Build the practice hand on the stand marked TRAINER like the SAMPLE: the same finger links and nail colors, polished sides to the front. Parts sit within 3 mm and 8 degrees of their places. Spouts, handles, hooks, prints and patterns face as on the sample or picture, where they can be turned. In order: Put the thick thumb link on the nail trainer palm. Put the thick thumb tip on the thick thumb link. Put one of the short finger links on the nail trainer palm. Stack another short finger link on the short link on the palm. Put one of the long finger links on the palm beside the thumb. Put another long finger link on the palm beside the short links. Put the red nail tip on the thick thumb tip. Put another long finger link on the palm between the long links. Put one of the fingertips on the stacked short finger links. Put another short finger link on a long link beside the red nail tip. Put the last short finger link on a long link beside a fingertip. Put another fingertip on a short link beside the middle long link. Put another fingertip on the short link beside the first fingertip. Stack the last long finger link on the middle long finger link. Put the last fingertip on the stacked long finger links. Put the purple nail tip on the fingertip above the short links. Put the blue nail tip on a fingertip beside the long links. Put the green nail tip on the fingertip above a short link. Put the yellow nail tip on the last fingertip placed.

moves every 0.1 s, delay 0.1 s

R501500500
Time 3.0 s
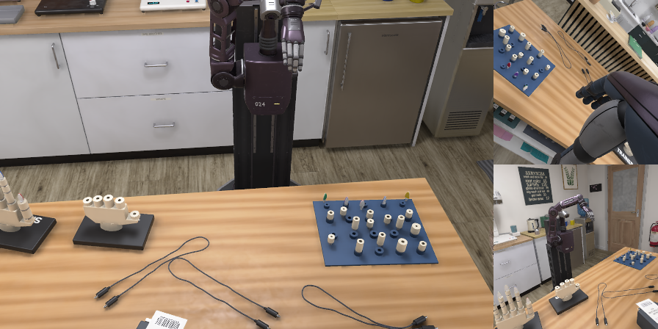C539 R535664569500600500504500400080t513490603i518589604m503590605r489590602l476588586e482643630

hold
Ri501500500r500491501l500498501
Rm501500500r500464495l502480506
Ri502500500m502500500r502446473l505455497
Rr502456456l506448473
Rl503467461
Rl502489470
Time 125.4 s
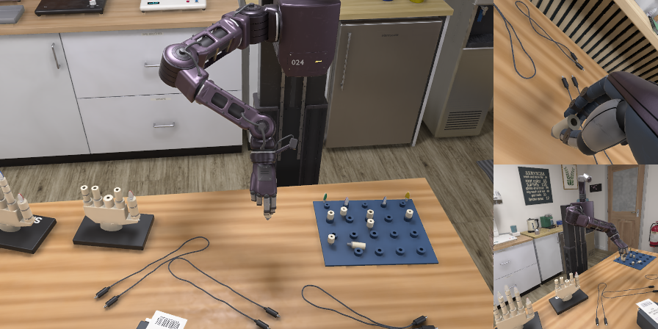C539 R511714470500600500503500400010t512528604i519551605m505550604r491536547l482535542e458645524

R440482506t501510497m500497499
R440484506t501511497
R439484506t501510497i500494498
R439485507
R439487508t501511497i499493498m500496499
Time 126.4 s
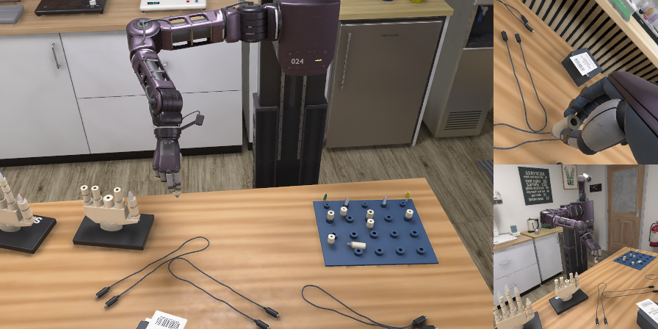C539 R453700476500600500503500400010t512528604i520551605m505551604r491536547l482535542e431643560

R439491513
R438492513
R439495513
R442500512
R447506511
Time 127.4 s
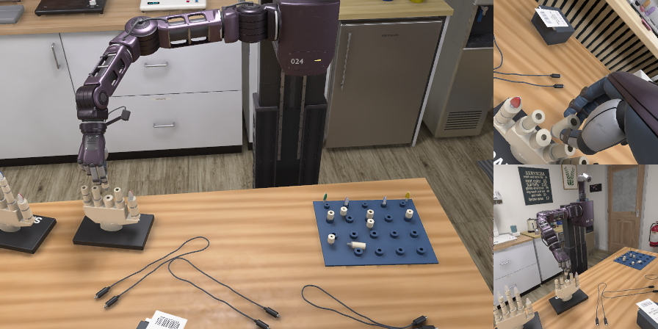C539 R408705485500600501503501400010t513528604i520551605m505550604r491536547l482535542e428646569

R501504500
hold
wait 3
R503499500
hold
hold
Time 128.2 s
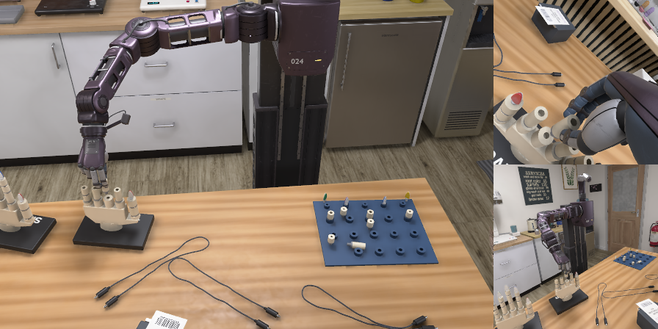C539 R408707485500600500503500400010t512528604i520551605m505551605r491536547l482535542e429646568

hold
R501502501499500499500
R500506502498500497500
R500509502498500497500
R500509502498500498500
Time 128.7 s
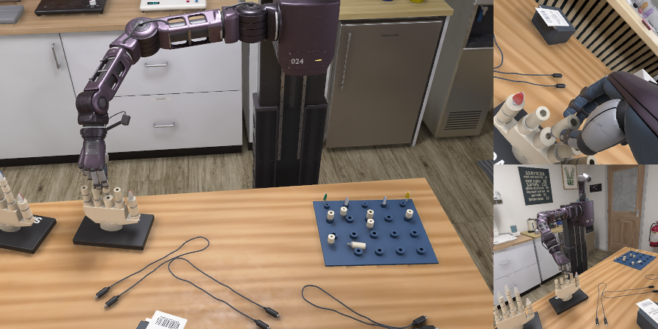C539 R408708485502600499504498400010t512528604i520551605m505551605r491536547l482535542e429646568

R501507501
R502505501
R502504501
R502504501
hold
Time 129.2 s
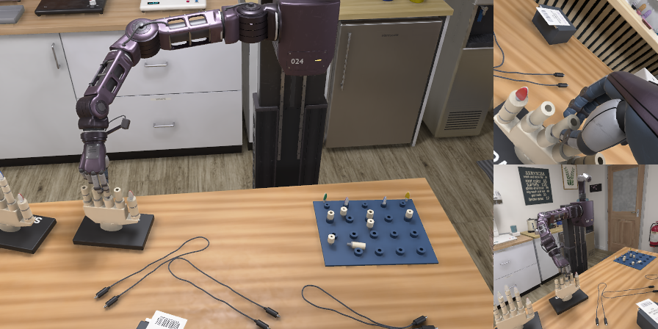C539 R408711485504600497503497400010t512528604i520551605m505551605r491536547l482535542e429647568

hold
Rt502511497i498492497m499496499
Rt503513496i498491497
Rt503514495i498490496m500495498
R501501500
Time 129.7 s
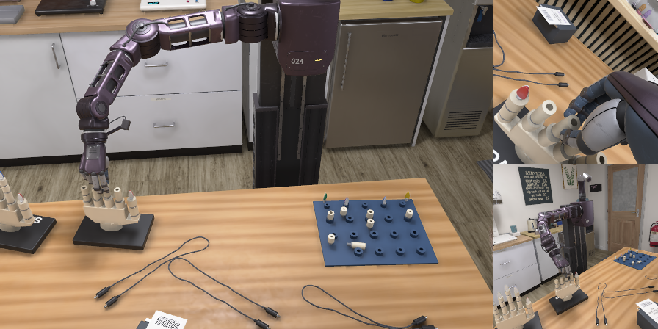C539 R408712485504600497503497400010t513528604i520551605m505550605r491536547l482535542e429647568

R501504500
R501506500
R502507501
R501506501
R502505501
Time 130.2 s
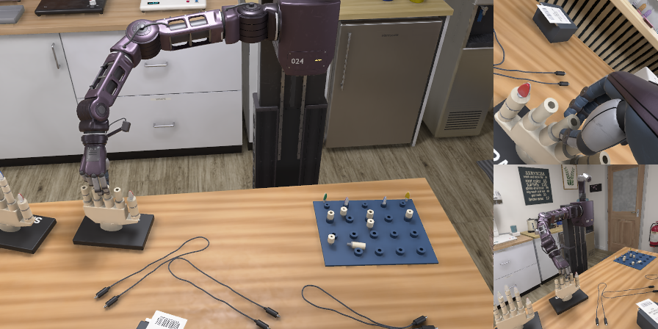C539 R408713485504600497503497400010t513528604i520551605m505550604r491536547l482535542e429647567

R501505500
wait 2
Rt501514496
hold
Rt500511497i499493498m500497499
R501502501t500504499i500498499m500499500
R501501501t500499500i500501500m500501500
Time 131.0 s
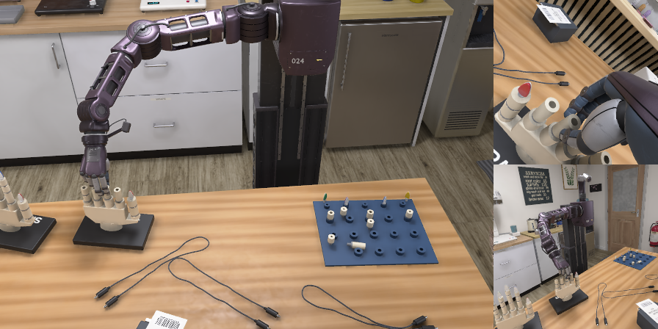C539 R408714485504600497503496400010t513528604i520551605m505550604r491536547l482535542e429648566

R501500500t500497500i500503500m500503500
R502498500t500495500i500505500m500505500
R503493500t500488500i500512500m500513501r500498502l500499503
R506487500500499500500r500499503
R516485499500497500500t500493500i500506500r500498505l501498505
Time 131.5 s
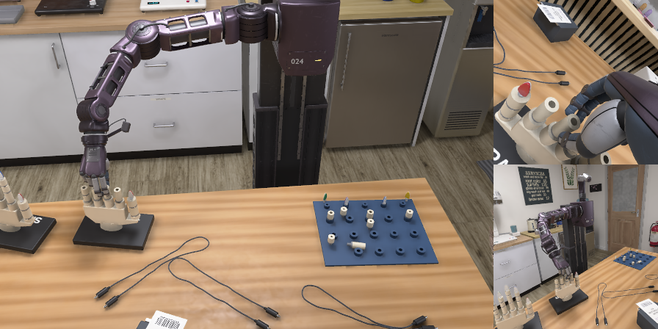C539 R408713485504600497503497400022t513522604i520558605m505556604r491536547l482535543e429647567

R528487498501494500500m500502500r500499503l500499502
R543490496501492500500r500500502l501498503
R554491495501490500500r500500502
R562491495501488500500
R565491495501487500500r500500502l500500501
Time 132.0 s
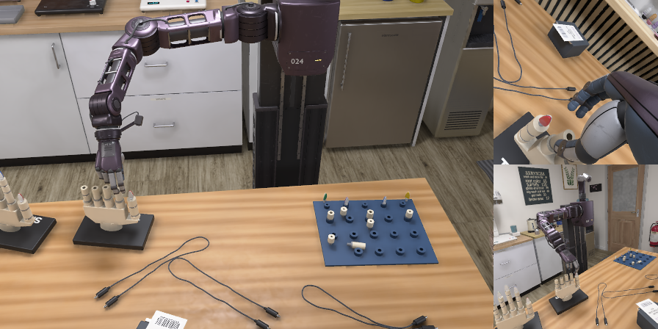C539 R422708484504600499513498401036t513515604i520564605m505564605r491534552l482532548e428646570

R564493496501487500500r500500502
R564494496501488500500
R564496498501488500500l500501501
R565496498500489500500
R565499499500489500500
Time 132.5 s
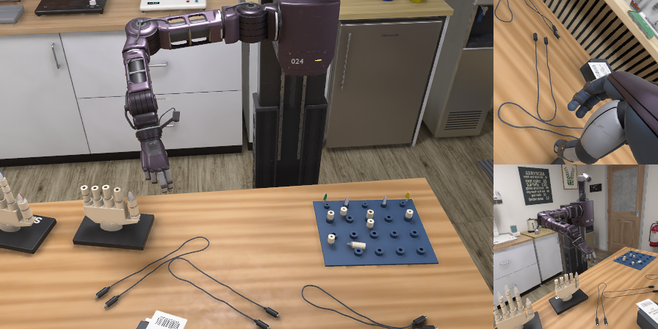C539 R451705482503600501532500405036t513515604i520564605m505563605r491534555l482532549e429646567

R565500500500490500500
R564503502500490500500
R564505504500491500500
R563508506499491500500
R563510508499492500500e515495468
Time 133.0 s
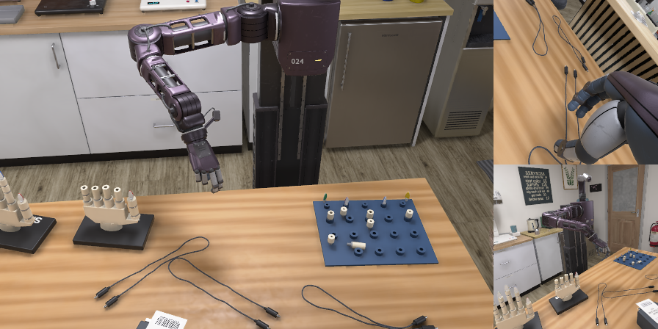C539 R481705482502600501547500412036t513515604i520564605m505563605r491534555l482533550e433647556

R563512510498493499500e518497468
R562514510498494499500e521500466
R561517511499494499500
R561518511499494499500
R560518512499495499500
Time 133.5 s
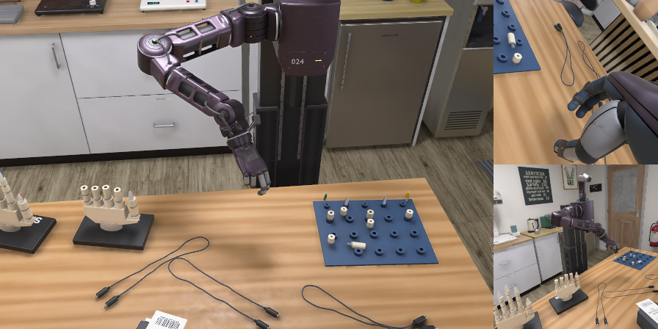C539 R509712486503600499557498418036t513515604i520564605m505563605r491534555l482533550e442647541

R560518512499495499500
R560518511499494500500
R561518510499494500500e542522470
R561518509499493500500e545520472
R561517509499493500500e548519475
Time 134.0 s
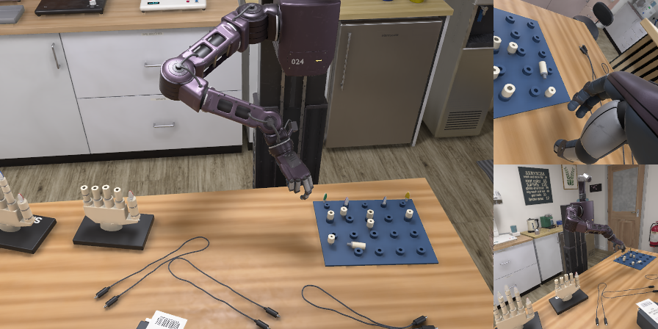C539 R537720491503600498564497424036t513515604i520564605m505563605r491534555l482533550e458657526

R561516508499493500500e550518478
R562515507500493500500e553516481
R562515506500492500500e555514484
R562514506500491501500
R562513506500491501500
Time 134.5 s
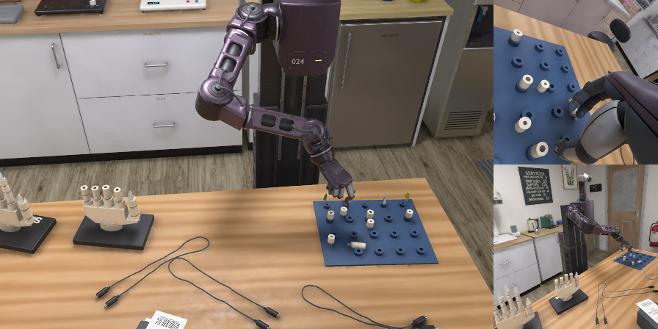C539 R565728494503600499573497432036t513515604i520564605m505563605r491534555l482533550e482665515

R562512505500491501500
R562513504500491500500e560507500
R562513504500491501500e562504504
R559512503500491501500e558509510
R556510503500492501500e553518517
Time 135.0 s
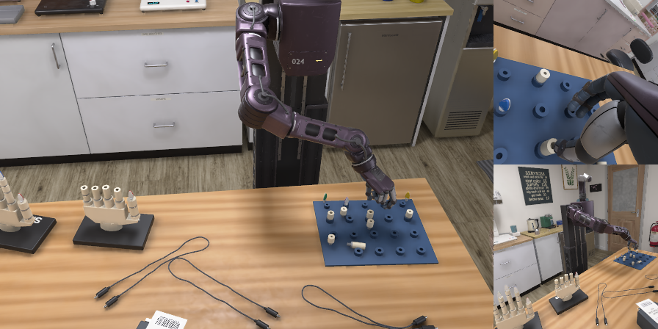C539 R594734496501600500582499443036t513515604i520564605m505563605r491534555l482533550e510669514

R547509502500493500500e545522520
R537508502500494500500e537521521
R525509501499496500500e526517518
R514509501499498500500e517513513
R506507500e508507507
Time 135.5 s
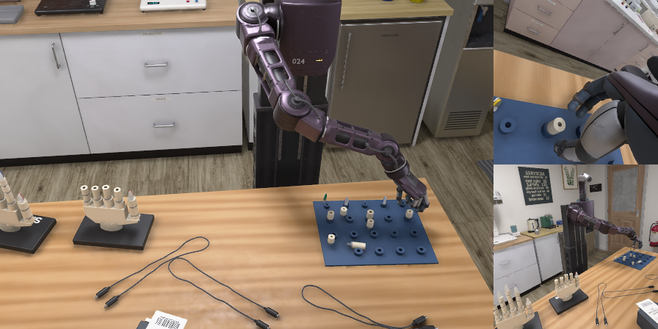C539 R615739497500600501588500453036t513515604i520564605m505563605r491534555l482533550e531677522

Re503503503
hold
hold
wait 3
R498500501
hold
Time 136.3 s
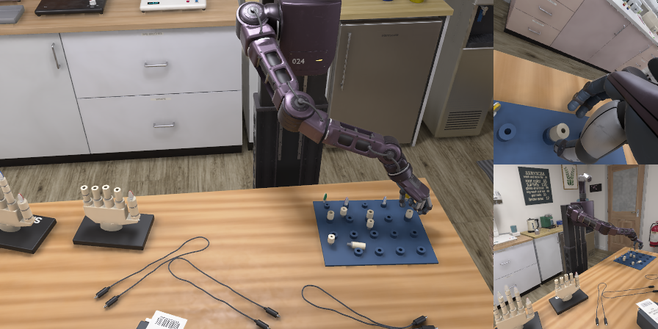C539 R616741497500600500588500453036t513515604i520564605m505563605r491534555l482533550e533679524

hold
hold
R500506501t500504500i500496500m500496500e502507504
R501512501t500512500i500489500m500488500e504512509
R501515501i500489500e505513510
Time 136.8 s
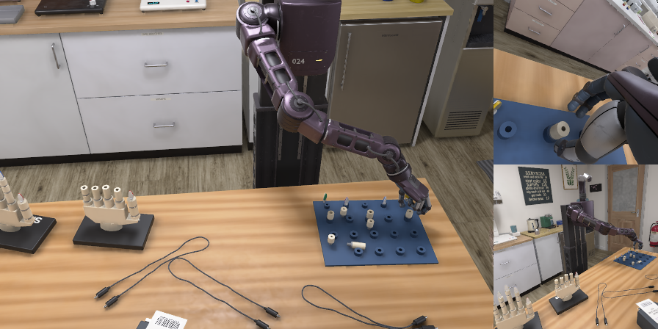C539 R616741497500600500588500453034t513516604i520563605m505563605r491534555l482533550e533679524

R501513501t500510500i500489500m500490500
R500507501t500502499i499499499m500499499
Rt500507498i499497499m500497499r500500498l501500498
Rt501513495i499496498m499495497
Rt501513496i499494499r500500498
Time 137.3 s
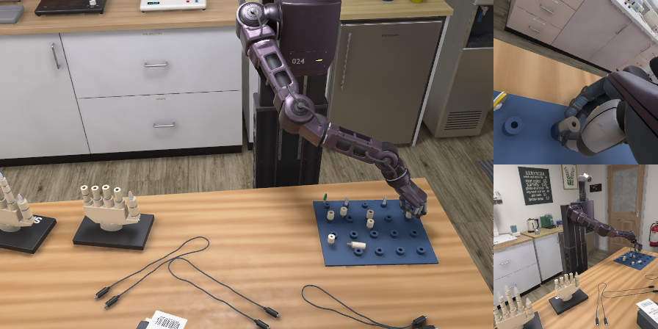C539 R616746497500600500588500453013t513527604i520552605m505552605r491534555l482533550e534683527

Rt501513496i499494498m500494498r500500498l501500498
Ri499494498m500494498r500500498
R500493501i499493498m500493498r500500498l500500498
R499486501i499494498r500500498l500500498
R491481500500501501500t501510497i499495499m500494498r500500498
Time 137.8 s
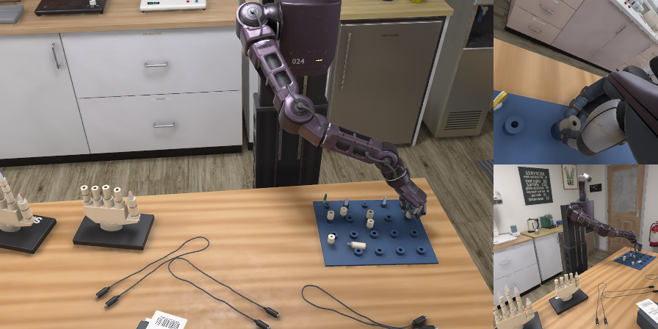C539 R616746497500600500588500453010t513528603i520551605m505551605r492534552l483533546e534683527

R480482499501503501500t500507498i499496499m500496498r500500498l500501498
R464482498501505502500r500501498
R452480497501506502500r500501498
R443478497501507502500t500510497i499495498m500495498r500501498l500501499e442492483
R439477497502508502500t501511497i499494498m500494498e442489486
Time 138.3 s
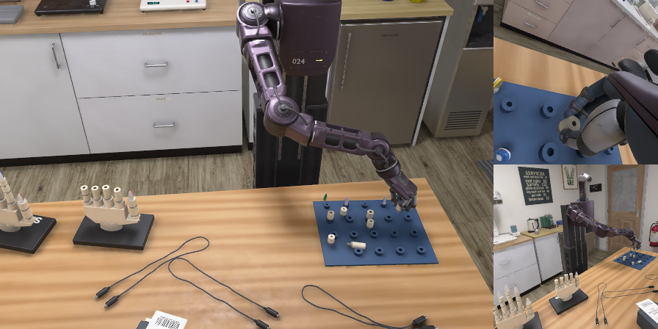C539 R605737496498600501586502448010t513528604i520551605m505551605r492535549l482534544e520681521

R438477497502508502500t501513496i499493498m500494497r500501499l500501499
R439477497502508502500
R439477496502508502500t501514496m500492497
R439477496502508503500
R439478496502508503500e446481506
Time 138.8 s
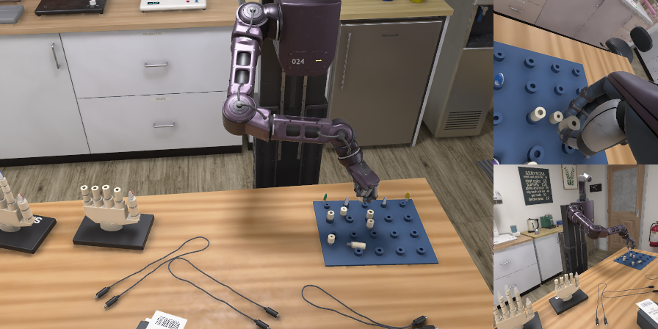C539 R576727494496600503578505438010t513528604i520551605m505551605r492536547l482535543e493676517

R439479496502508502500e447481510
R439479495502509501500e447480514
R439479494501509501500e449481518
R440478494501509501500e451479521
R440479494501509502500
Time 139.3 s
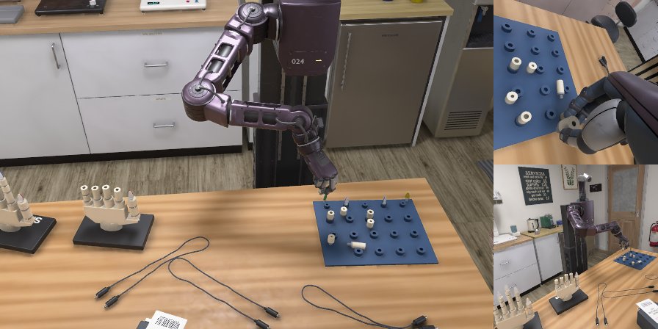C539 R547717491495600506569508428010t513528604i520551605m506551605r492536547l482535543e468668522

R439480493501509501500
R439481492500509501500
R439482491499509500500t500511496i499494498m499493497
R439482490499510500500t500508497i499495498m499494497
R438484490499510499500
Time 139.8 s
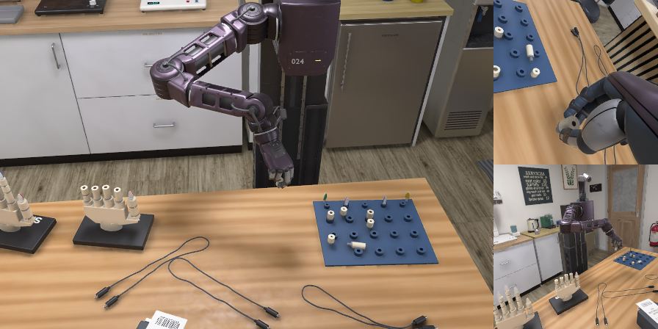C539 R518707488495600507557509419010t513528604i520551605m505551605r492536547l482535543e448659535

R438486491498510499500
R437488491497511499500m500495498
R437490492497511499500
R437492493497511499500
R437494495498511499500
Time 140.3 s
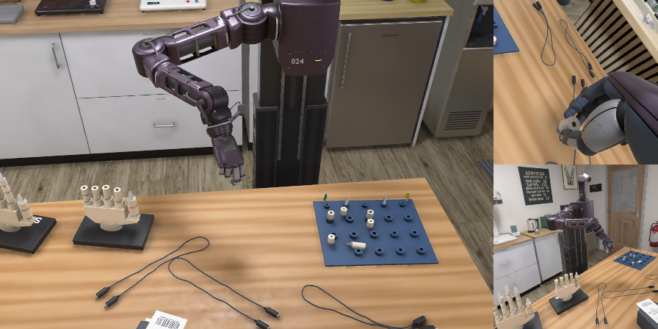C539 R489701483498600504543505410010t513528604i520550605m505550605r492536547l482535543e435653552

R436496497498512500500t500511497
R436497499498512500500t499510497i500496499
R436498501498512500500
R436499502498512500500t500512496i499495498m500494497
R435499503499512500500t501513496i499494498m500493497
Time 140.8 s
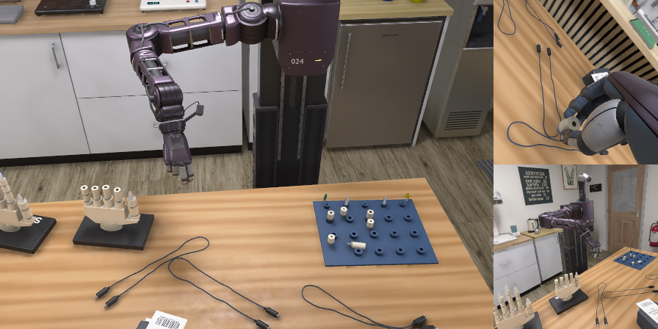C539 R459699481500600501526501403010t512528604i520551605m505550605r492536547l482535543e429648566

R435500504499511501500t501514495
R436500505499511501500i499493498m500492497
R437501505499511501500
R437501506500512500500
R437501506500512500500
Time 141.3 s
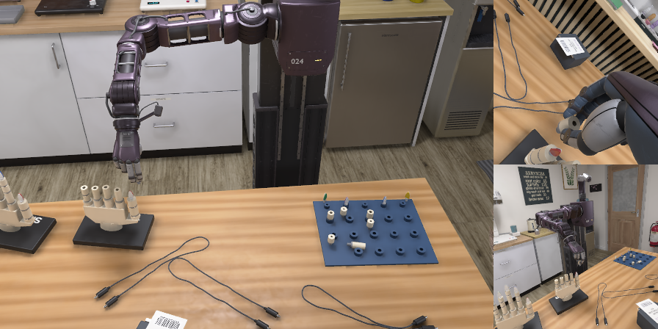C539 R428700483500600499508499400009t512529604i520550605m505551605r492536547l482535543e428646572

R440502507500511501500
R444502507500510501500
R453502506500508501500
R463502504500507500500
R476505503500505501500
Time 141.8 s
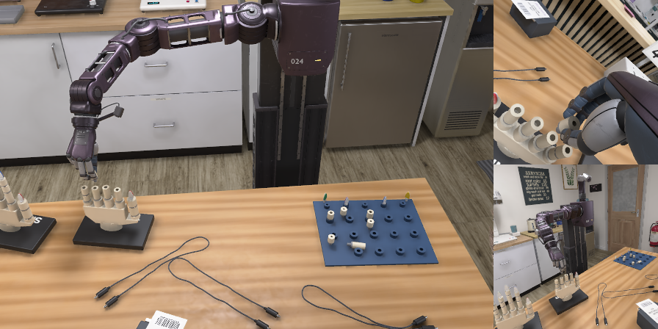C539 R400701486500600500491500400009t512529604i520550605m505550605r492536547l482535543e428647569

R487507502
R495505501
R499502501
hold
hold
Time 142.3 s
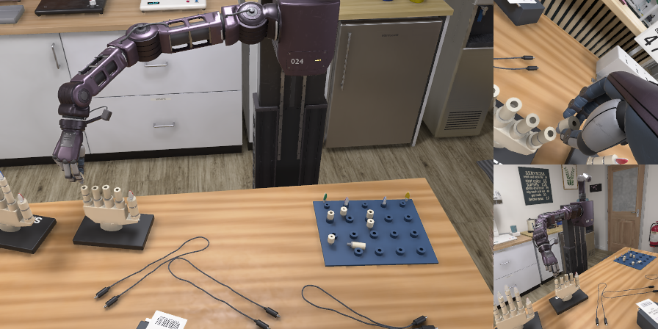C539 R393703487500600499486499401009t512529604i520550605m505550605r492536547l482535543e429649566

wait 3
R503499500
R504499500
hold
Rt502513496m500491496
hold
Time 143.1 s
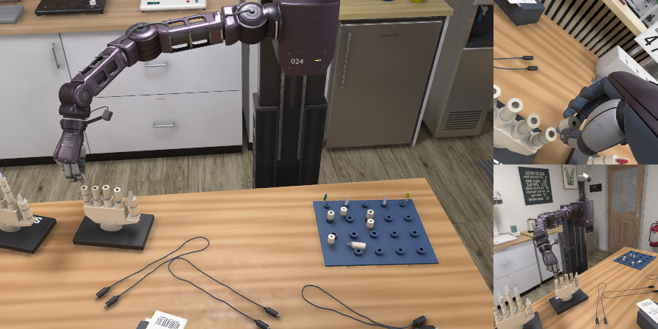C539 R393703487500600500486499401009t512529604i520550605m505550605r492536547l482535543e429649566

Rt502511496i498494498m500492496
Rt501509497i499496499m499494497
R502502501499500502500
R502504502498500503500
R503506502497500504500
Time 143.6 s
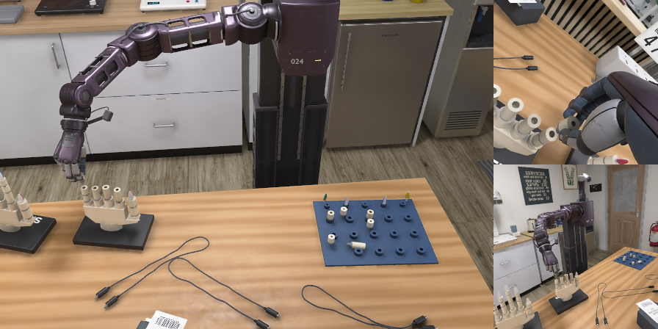C539 R394704487498600499486499401010t513528604i520550605m505550605r492536547l482535543e429649567

R502506502497500504500
R502506501
R502505501
R502505501
R502505501
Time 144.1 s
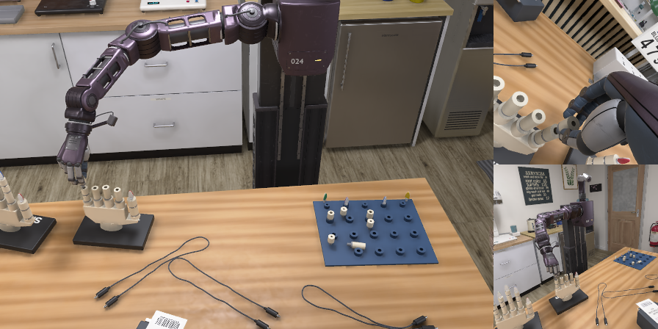C539 R394707487494600496487495401010t513528604i520550605m505550605r492536547l482535543e428648569

R502504500
R502503500
R501503500t499511497i499494498
Rt499513496m500493497
Rt500514495i498493497
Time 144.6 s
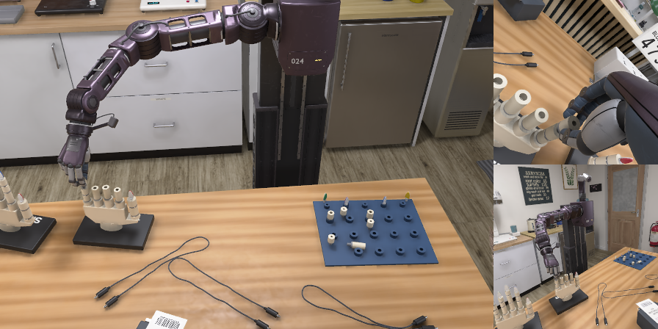C539 R394708487494600496487495401009t513528604i520550605m505550605r492536547l482535543e429649569

hold
R502502500m500492497
R502505500
R502507500
R502510500
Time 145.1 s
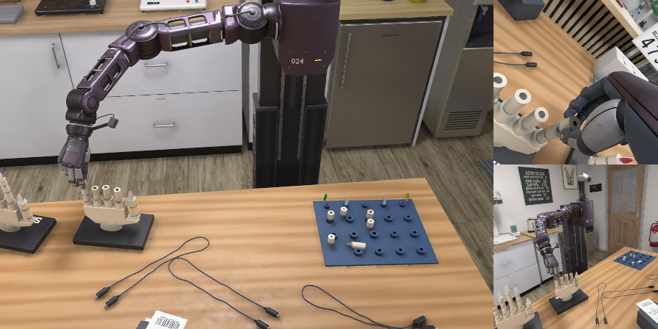C539 R394708487494600495486495401009t513529604i520550605m505550605r492536547l482535543e429649569

R502511500
R502512500
R502513500
R502513499
R502513499
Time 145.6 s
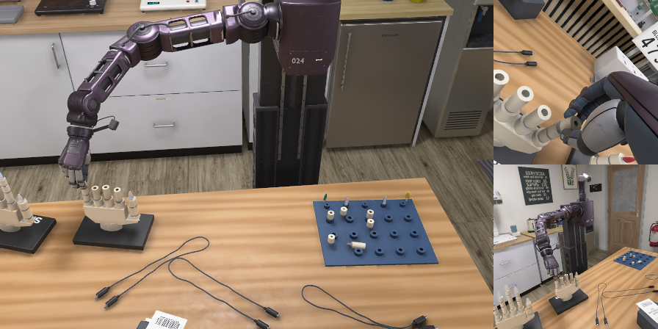C539 R394710487494600495486494401009t512529603i520550604m505550605r492536547l482535543e429650568

hold
R502511500
hold
hold
hold
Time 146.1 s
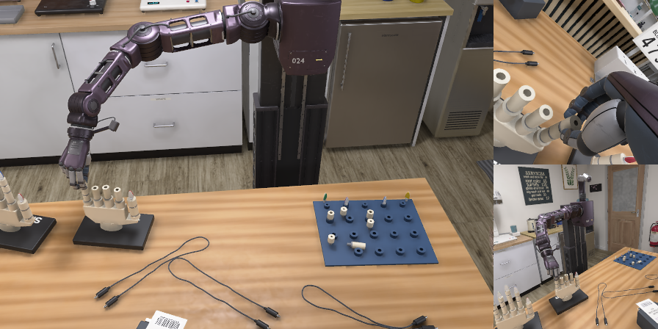C539 R394710487494600495486494401009t512529603i520550604m505550605r492536547l482535543e429650568

R501505500t501507498i500497499m500496499
R501501500502500500500t500499500i500499500m500499500
R501500499t500498500i500502500m500502500
R502499500t500496500i500504500m500504500
R503494500t500489500i500511500m500513500r500500501l500500501
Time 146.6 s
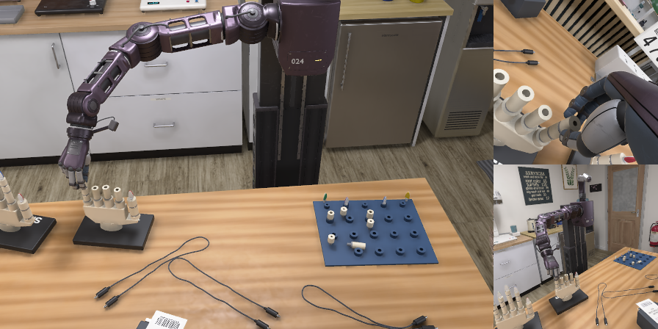C539 R394710487494600496486495401012t513527603i520551605m505551605r492536547l482535543e429650568

R505488500t500487500i500514500m500515500r500499504l501498503
R515484496500499500500t500491501i500509501m500509501r500499503l500499503
R527486493501497500500r500499505l501498503
R542488490502495499500m501499500r500499504l500499504
R552489488502494499500i500499500r500499504
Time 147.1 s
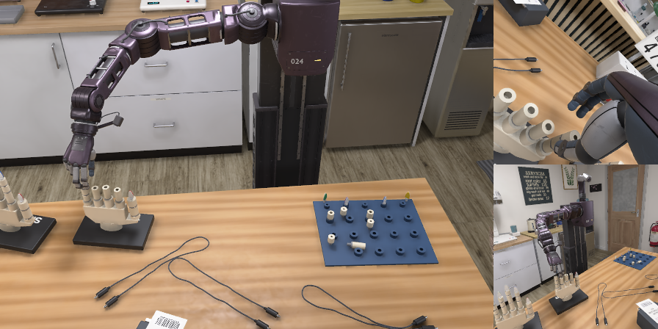C539 R400705486494600497488496401037t512515604i520564606m505564606r492534552l482533546e428648570

R560491487502494499500r500500502
R563492487502493499500r500500501l500500501
R564494489502492499500r500500501
R564497490502492499500
R564501493502491499500
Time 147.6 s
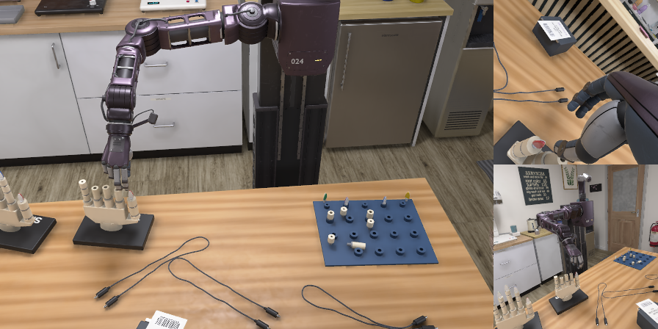C539 R427702480496600500499500400036t512515604i520564605m506563605r492534555l482533549e428647570

R564504495502491499500
R564507499501490499500
R564511501501489499500
R562514504500489499500
R562516506500489499500e506510485
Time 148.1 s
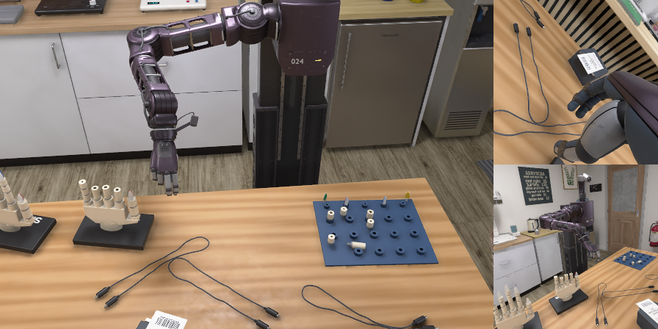C539 R456705478497600501515502401036t512515604i520564605m506563605r492534555l482533549e430651564

R561518508500489499500e507510484
R561519509500488499500e509511481
R561520510500488499500
R560520511499488499500
R560520511499489499500
